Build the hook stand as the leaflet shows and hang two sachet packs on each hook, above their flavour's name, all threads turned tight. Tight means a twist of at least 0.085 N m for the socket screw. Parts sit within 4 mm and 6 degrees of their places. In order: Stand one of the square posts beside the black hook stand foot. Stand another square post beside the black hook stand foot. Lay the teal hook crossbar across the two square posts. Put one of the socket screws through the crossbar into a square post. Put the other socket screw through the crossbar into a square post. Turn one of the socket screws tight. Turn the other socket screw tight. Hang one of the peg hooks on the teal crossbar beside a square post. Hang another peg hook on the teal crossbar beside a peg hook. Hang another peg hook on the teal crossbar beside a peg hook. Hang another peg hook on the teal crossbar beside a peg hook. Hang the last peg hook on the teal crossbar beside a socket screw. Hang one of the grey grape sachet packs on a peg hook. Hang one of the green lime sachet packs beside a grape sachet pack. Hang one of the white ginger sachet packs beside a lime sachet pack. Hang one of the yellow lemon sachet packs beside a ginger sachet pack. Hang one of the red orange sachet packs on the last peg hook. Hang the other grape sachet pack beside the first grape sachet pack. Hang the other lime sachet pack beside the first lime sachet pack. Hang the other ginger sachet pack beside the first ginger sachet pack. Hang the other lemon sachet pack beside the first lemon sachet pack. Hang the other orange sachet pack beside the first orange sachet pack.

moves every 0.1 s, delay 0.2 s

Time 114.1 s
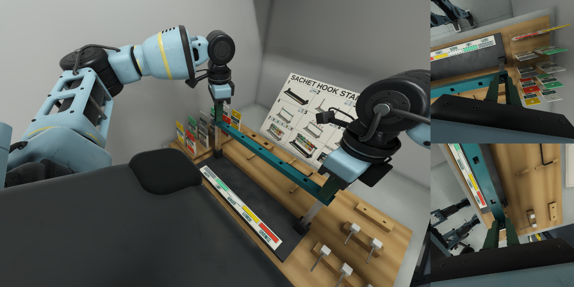C542 R564580298500600501579500561014e596529228 L506581371499600500469500595015e433535349 E551541

R500500500500448500500e500501501 L500499500500447500500
R500500500500448499500 L500500500500448500500
R500500500500448500500 L500500500500448500500
R500500500499448500500 L500500500500448500500e500497500
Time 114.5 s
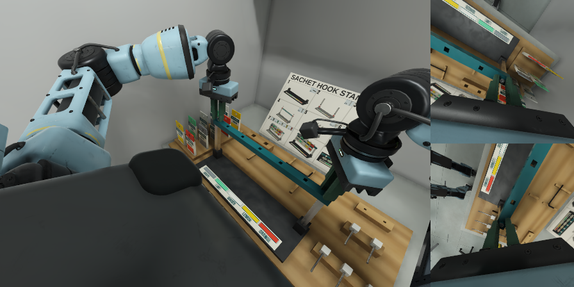C542 R564580298500600501513499599014e596530228 L506581371500600500411500546015e432535349 E551541

R500500500499448500500 L500500500500448499500
R499500500500447500500 L500500500500447499500
R500501500500447500500 L500501500500447500500
R500500500500448500500 L500500500500448500500e500497500
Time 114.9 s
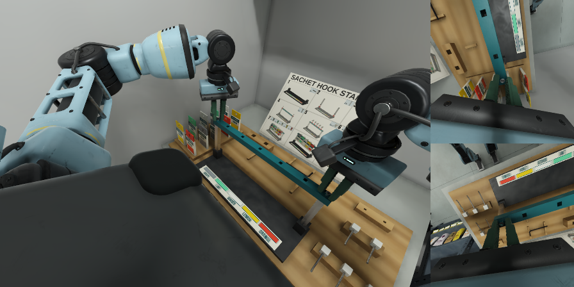C542 R564580298500600500439500579014e596532228 L506581371500600500405500470015e432534349 E551541

R500500500500448500500 L500500500500448500500
R500500500500448500500 L500499500500448499500
R500501500500452499500 L500500500500452500500
R500500500500469499500 L500500500500469500500
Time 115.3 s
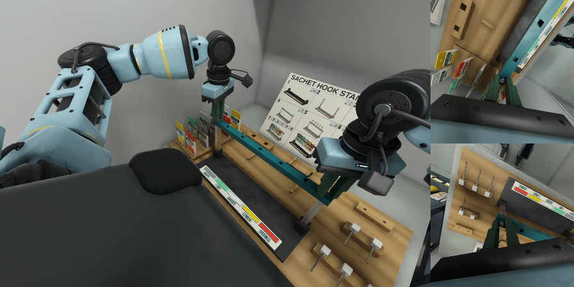C542 R564580298500600501401500513014e596534228 L506581371499600500454500411015e433534349 E551541

hold
hold
R500500500500500500485 L500500500500500500485
hold
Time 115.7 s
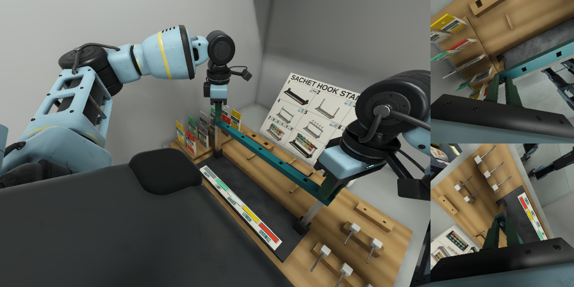C542 R564580298501600501406501466014e596535229 L506581371500600500499500400015e433534349 E551541

hold
hold
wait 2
R500500500500522500500 L500500500500522500500e499497500
R500500500500544500500 L500500500500544500500
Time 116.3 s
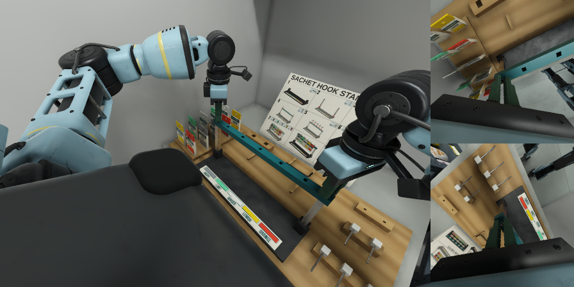C542 R564580298501600501406501466008e596535229 L506581371500600500499500400008e433534349 E551541

R500500500500552500500 L500500500500552500500
R500500500500552500500 L500500500500552500500
R500500501501552500500 L500500500500552500500e501499501
R500500501501552500500e500494499 L500500500500552500500
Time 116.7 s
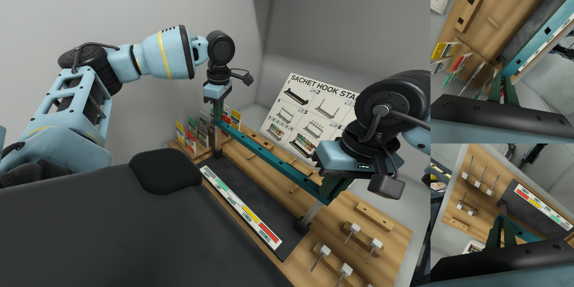C542 R564580298501600501401501517008e596534229 L506581371500600500450500413008e433534349 E551541

R500500500501552501500 L500500500500552500500
R500500500501552501500 L500500500500552500500
R500500500500552500500 L500500500500552500500
R500500500500553500500 L500500500500553500500e499499500
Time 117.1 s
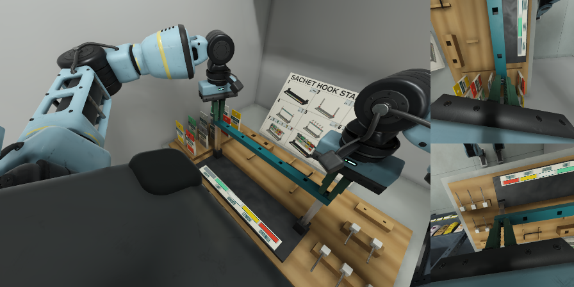C542 R564580298500600501442500582008e596532228 L506581371500600500403500474008e432534349 E551541

R499500500501552500500 L500500501500553500500
R500500500501552500500 L500500500501552501500
R500500500501552500500 L500500500501552501500
R500500501501552500500 L500500500500552500500e499499500
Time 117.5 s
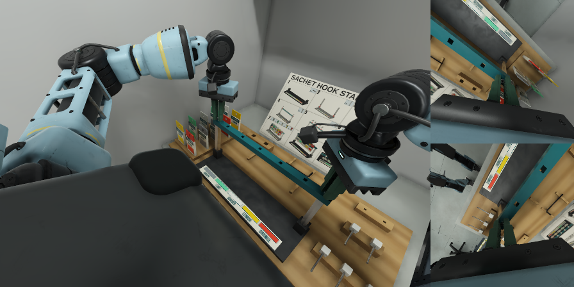C542 R564580298500600500517500599008e596531228 L506581371500600499413500550008e432535349 E551541

R500500501500552500500 L500500500500552500500
R500500500500553500500e499491498 L500500500500552500500
R500500500501552500500 L500500500500552500500
R500500500501552500500 L500500500500552500500e499499500
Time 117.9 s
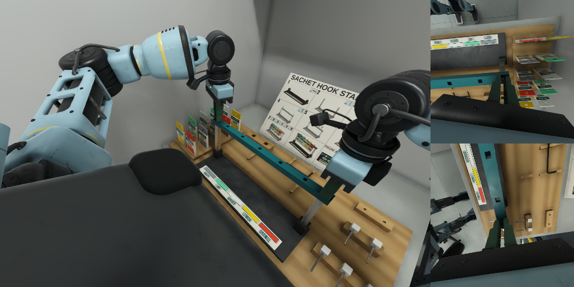C542 R564580298500600500581500558008e595529228 L506581371500600500474500596008e433535349 E551541

R501500500500553500500 L500500500501553500500
R501500500500553500500 L500500501501553500500
R500500500501553500500 L500500501500553500500
R500500500501552500500 L500500500500552500500
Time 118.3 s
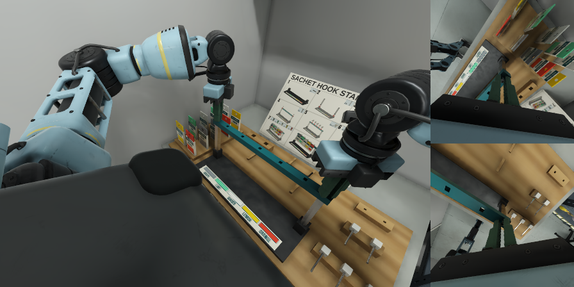C542 R563580298500600500599500484008e595525227 L506581371500600500549500587008e432535349 E551541

R500500501500552500500 L500500500501552500500e500498500
R500500501500552500500 L500500500501552500500
R500500500500552500500 L500500500500552500500
R501500500500552500500 L500500500500552500500
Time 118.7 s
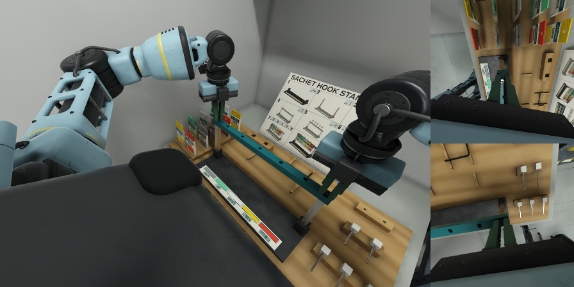C542 R564580298500600501558501419008e594522227 L506581371500600500596500527008e432536349 E551541

R501500500500552500500 L500500500500552500500
R500500500501553500500e495487499 L500500500500553500500e500498500
R500499500501553500500 L500500500500552500500
R500499500500549500510 L500500500500549500510
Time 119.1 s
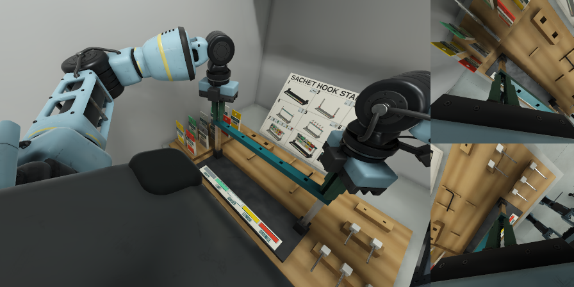C542 R564580298500600500484500401008e593519227 L506581371500600500587500451008e433537349 E551541

R501499500500530500507 L500500500500531500507
hold
R500500500500501500500
R500500500500497500500 L500500500500496500500
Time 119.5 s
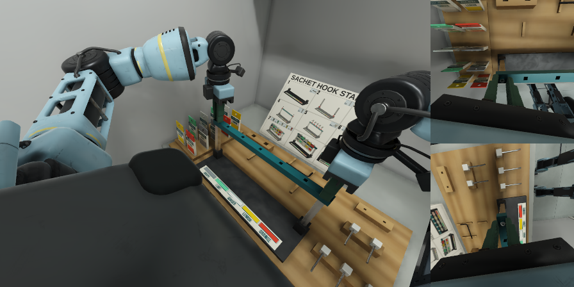C542 R564580298500600501427501431015e591515227 L506581371500600500539500408016e433537349 E551541

R500500500500478500500 L500500500500478500500
R500500500500458500500 L500500500500459500500e500497500
R500501500500450500500 L500500500500450500500
R500501500500448500500 L500500500500448500500
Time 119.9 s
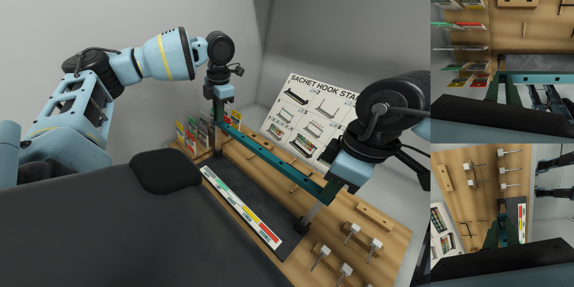C542 R564580298500600501436501423015e591515227 L506581371500600500550500414015e433537349 E551541

R499500500500448500500 L500500500500448500500
R500500500500448499500 L500500500500448500500
R500500500500448499500 L500500500500447500500e500497500
R500500500500448500500 L500500500500448500500
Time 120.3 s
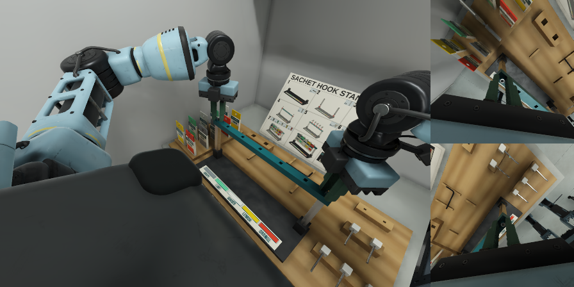C542 R564580298500600501507501400015e593520227 L506581371500600500596500472015e433536349 E551541

R500500500500448500500 L500500500500448500500
R500500500500448500500 L500500500500448500500
R500500500499447500500 L500500500500448500500e500497500
R500500500499448500500 L500500500500448500500
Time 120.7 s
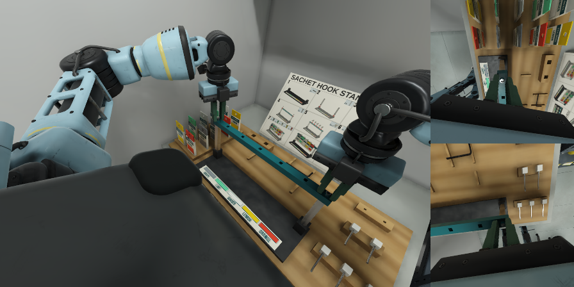C542 R564580298500600501576501435015e595524227 L506581371500600500587500549015e432536349 E551541

R499500500500448500500 L500500500500447500500
R499500500500447500500e501504500 L500500500500447500500
R500501500500448500500 L500500500500448500500
R500500500500448500500 L500500500500448499500e500497500
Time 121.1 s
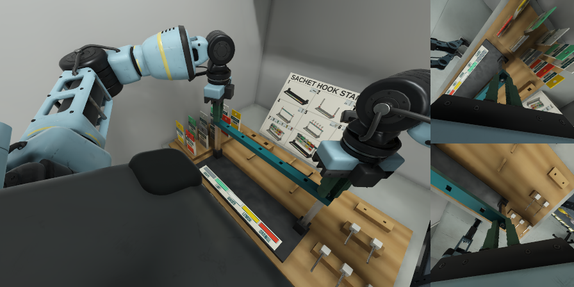C542 R563580298500600501600500507015e595527228 L506581371500600500527500596015e433535349 E551541

R500500500500448500500 L500500500500448499500
R500500500500448500500 L500499500500448500500
R500501500500447500500 L500501500499447500500
R500500501500447500500 L500501500500448500500e500498500
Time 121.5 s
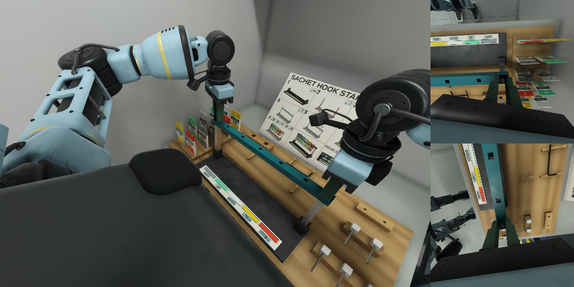C542 R563580298500600501566499575015e596529228 L506581371500600500452500588015e432535349 E551541

R500500500500448500500 L500500500500448500500
R500500500499448500500 L500499500500448499500
R500500500499448500500 L500500500500448499500
R500500500500448500500 L500500500500448500500e500497500
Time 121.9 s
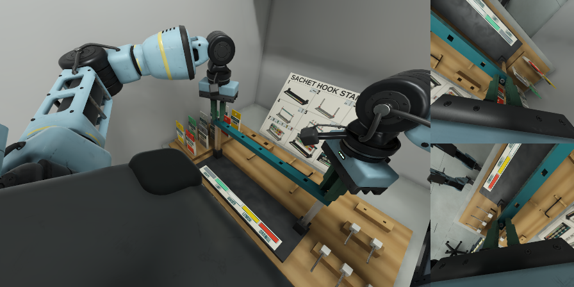C542 R564580298500600501493499600015e596532228 L506581371499600500404499528015e433535349 E551541

R500500500500448500500 L500500500500448500500
R500500500500448500500 L500499500500448500500
R500500500500447500500 L500501500500447500500
R500500500500448499500 L500501500500447500500e499498500
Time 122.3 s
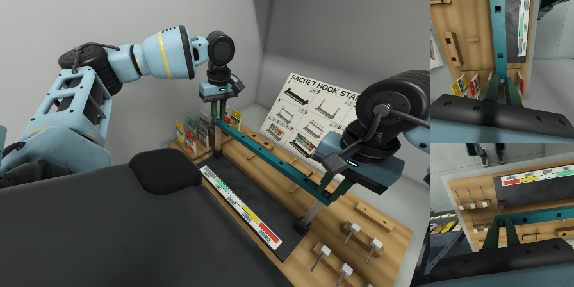C542 R564580298500600501425500566015e596534229 L506581371500600500412500452015e433534349 E551541

R500500500500448499500 L500500500500448499500
R499500500500451500500 L500499500500452499500
R500500500500469500500 L500500500500470500500
L500500500500489500500
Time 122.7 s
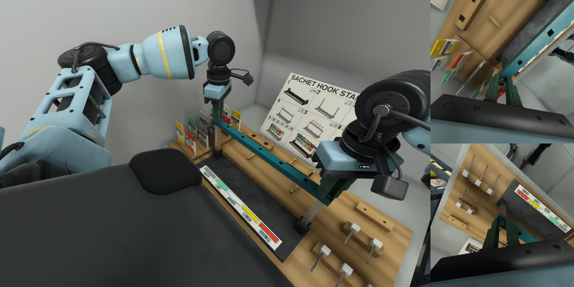C542 R564580298501600501400501493015e596535229 L506581371500600500472500404015e432534349 E551541

hold
R500500500500500500485 L500500500500500500485
hold
hold
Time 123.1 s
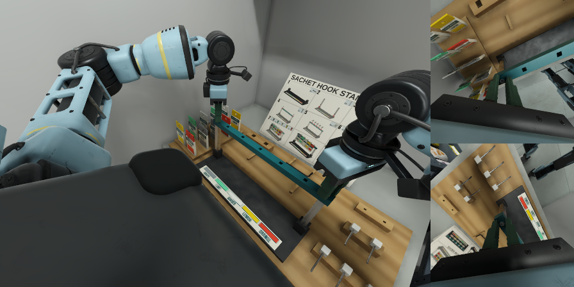C542 R564580298500600501406501467015e596536229 L506581371500600500499500400015e432534349 E551541

hold
hold
hold
R500500500500522500500e500495499 L500500500500522500500
R500500500500544500500 L500500500500544500500
